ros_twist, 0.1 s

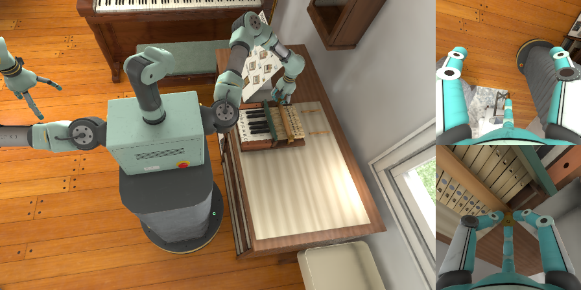R 310 -590 97, 0 0 -100, 97 25 0, 19, tips 0 -18 145, 15 9 145, -15 9 145. L 289 454 300, 0 0 -100, 64 -77 0, 142, tips 0 82 147, 71 -41 147, -71 -41 147. Base. Camera -415 -82 1082, 46 -13 -88, -18 -98 5

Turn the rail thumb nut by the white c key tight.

right_twist: {linear: {x: 0.000, y: 0.000, z: 0.000}, angular: {x: 0.00, y: -0.02, z: -2.03}}
right_gripper: {position: 0.005}
right_thumb: {thumb_x: 0.000, thumb_y: -0.057, thumb_z: 0.038}
right_index: {index_x: 0.071, index_y: 0.038, index_z: 0.069}
right_middle: {middle_x: -0.066, middle_y: 0.039, middle_z: 0.069}
left_twist: {linear: {x: 0.000, y: 0.000, z: 0.000}, angular: {x: 0.00, y: 0.00, z: 0.00}}
left_gripper: {position: 0.142}
left_thumb: {thumb_x: 0.000, thumb_y: 0.000, thumb_z: 0.000}
left_index: {index_x: 0.000, index_y: 0.000, index_z: 0.000}
left_middle: {middle_x: 0.000, middle_y: 0.000, middle_z: 0.000}
cmd_vel: {linear: {x: 0.000, y: 0.000}, angular: {z: 0.00}}
